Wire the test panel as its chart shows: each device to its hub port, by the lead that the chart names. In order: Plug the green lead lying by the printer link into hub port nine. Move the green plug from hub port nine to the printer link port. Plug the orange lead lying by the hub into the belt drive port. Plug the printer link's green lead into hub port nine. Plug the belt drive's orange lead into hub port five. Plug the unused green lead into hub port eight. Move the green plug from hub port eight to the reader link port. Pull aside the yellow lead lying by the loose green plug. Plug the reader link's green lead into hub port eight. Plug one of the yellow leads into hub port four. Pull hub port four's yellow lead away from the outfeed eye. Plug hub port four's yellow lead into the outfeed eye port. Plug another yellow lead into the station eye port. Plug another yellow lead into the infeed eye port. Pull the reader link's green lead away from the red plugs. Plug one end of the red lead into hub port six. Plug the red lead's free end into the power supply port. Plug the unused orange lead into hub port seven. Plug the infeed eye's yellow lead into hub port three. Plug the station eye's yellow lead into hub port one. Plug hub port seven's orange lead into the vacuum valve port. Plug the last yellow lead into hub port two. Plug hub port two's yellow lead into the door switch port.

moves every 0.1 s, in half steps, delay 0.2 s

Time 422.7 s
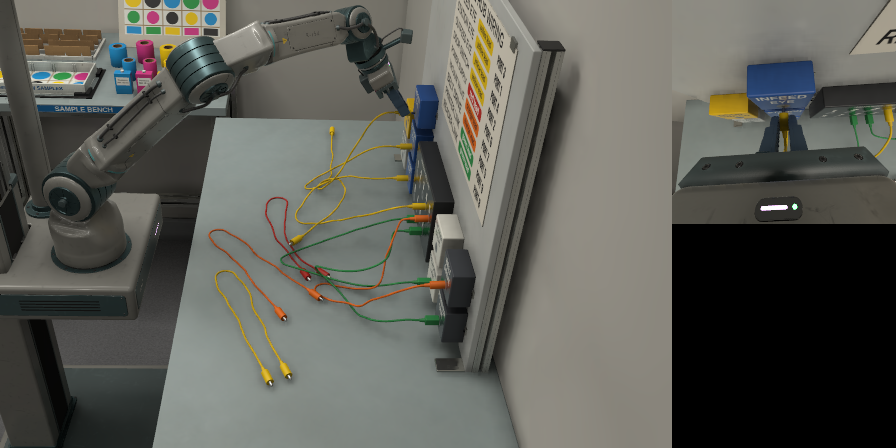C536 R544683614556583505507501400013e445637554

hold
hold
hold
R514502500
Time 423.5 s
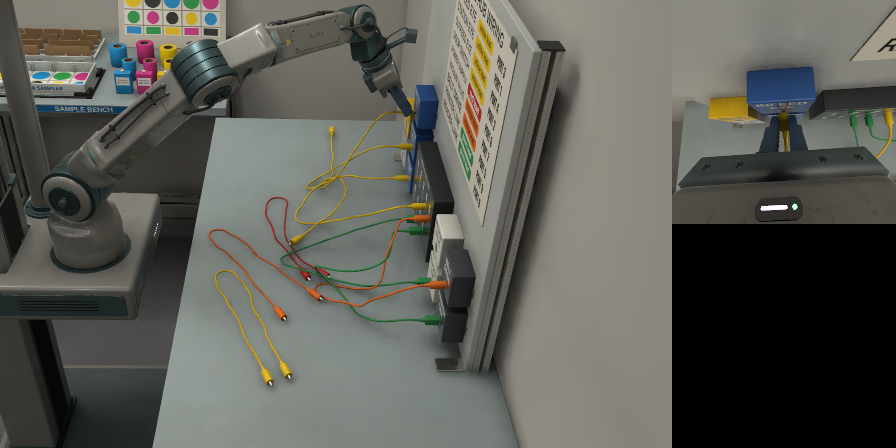C536 R546683614555583504507501400013e447639555

hold
R506502500
R496500499
R494498500
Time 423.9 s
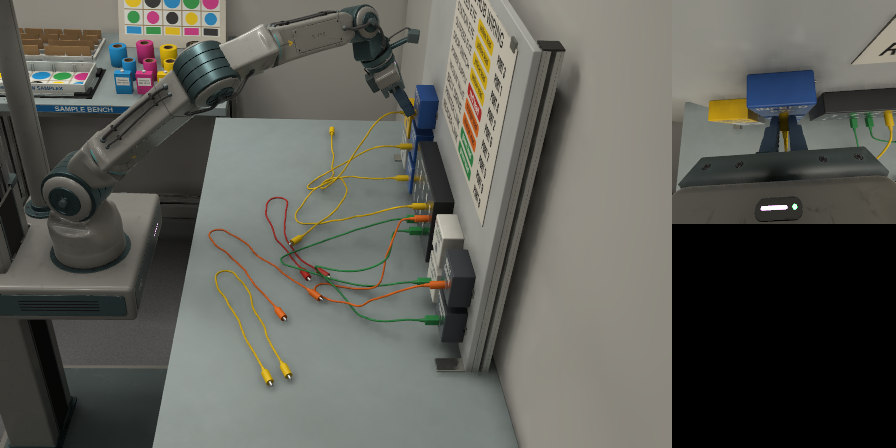C536 R547683614555583504507500400013e448640556

hold
R496498499
R494498500
R494498500500500500512
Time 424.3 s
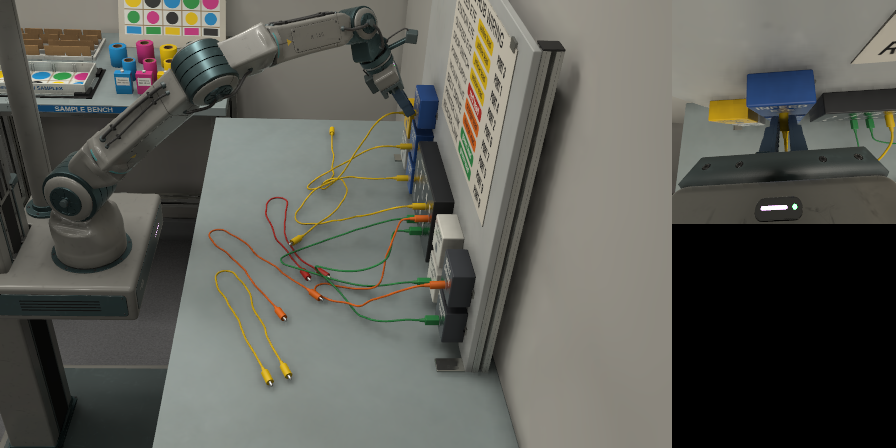C536 R547683614556582505507501400013e446638555

hold
hold
hold
R500500500
R493494499
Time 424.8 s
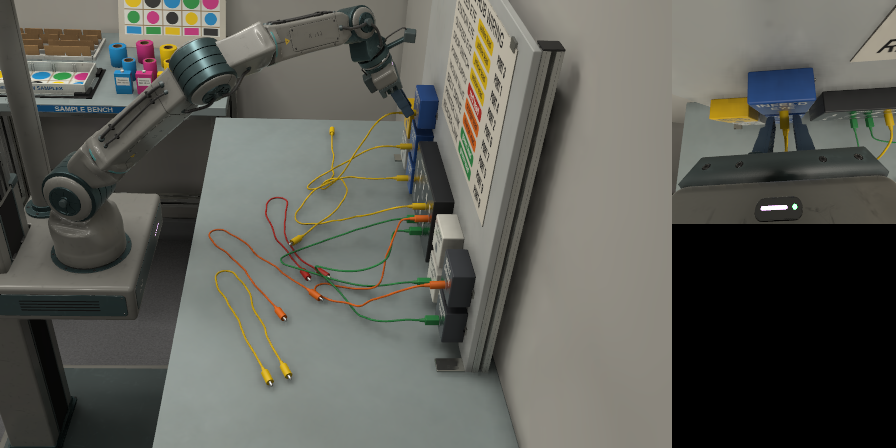C536 R546683614557582505507501400025e446638555

R483484498
R469466495
R452454490500498506500e468474481
R430462469499486518500e467478460
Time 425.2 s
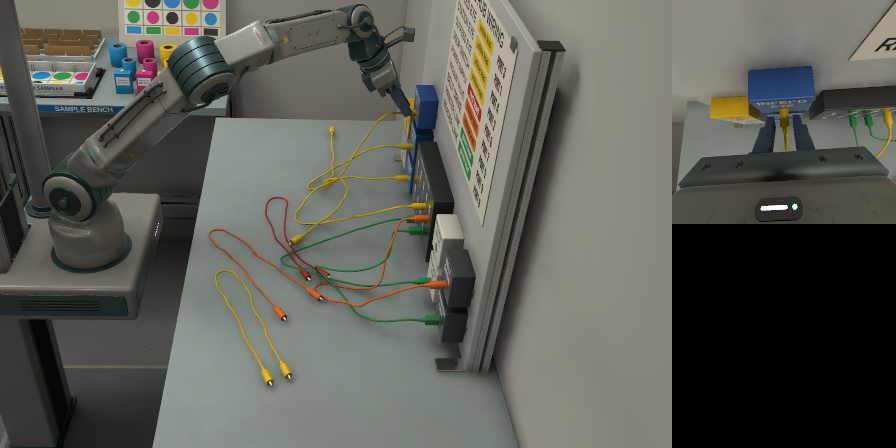C536 R545682614556582505507501400025e445637554

R415484447497474533500e472486443
R415514427491464544500e486502437
R420540418488458550500e504518438
R426560410484454551500e511526439
